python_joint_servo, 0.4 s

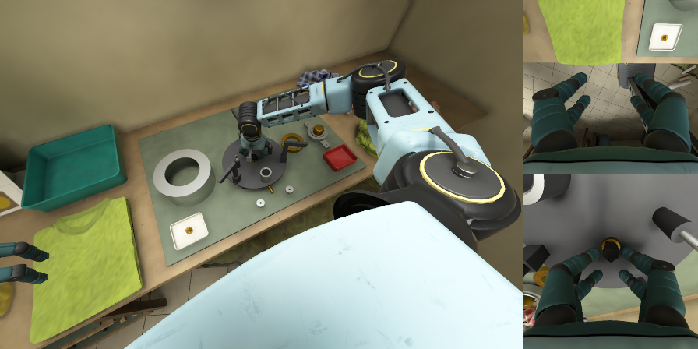R joints 78 49 -107 95 65 -66 6, 503 -270 74, 16 -15 -98, 66 75 0, 26, tips 19 -21 131, 19 21 132, -19 20 131, -19 -20 131. L joints 98 84 -84 132 -79 98 -47, 346 294 313, 0 -3 -100, -11 -99 2, 62, tips 19 39 131, 19 -39 131, -19 -39 131, -19 39 131. Torso joints 780. Base. Head -34 59. Camera 110 -38 665, 43 -29 -86, -56 -83 0
right.servo_j([1.369, 0.863, -1.863, 1.658, 1.140, -1.156, 0.101])
right.gripper.move(0.026)
right.move_thumb(0.019, -0.021, 0.131)
right.move_index(0.019, 0.021, 0.132)
right.move_middle(-0.019, 0.020, 0.131)
right.move_ring(-0.019, -0.020, 0.131)
left.servo_j([1.707, 1.468, -1.468, 2.305, -1.384, 1.718, -0.829])
left.gripper.move(0.062)
left.move_thumb(0.019, 0.039, 0.131)
left.move_index(0.019, -0.039, 0.131)
left.move_middle(-0.019, -0.039, 0.131)
left.move_ring(-0.019, 0.039, 0.131)
torso.move(0.780)
base.move(0.000, 0.000, 0.000)
head.move(-0.591, 1.030)

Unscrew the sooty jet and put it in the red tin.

right.servo_j([1.293, 0.765, -1.740, 1.492, 1.273, -1.396, 1.074])
right.move_ring(-0.019, -0.021, 0.131)
left.servo_j([1.706, 1.469, -1.468, 2.305, -1.385, 1.716, -0.829])
left.move_index(0.019, -0.038, 0.131)
left.move_middle(-0.019, -0.038, 0.131)
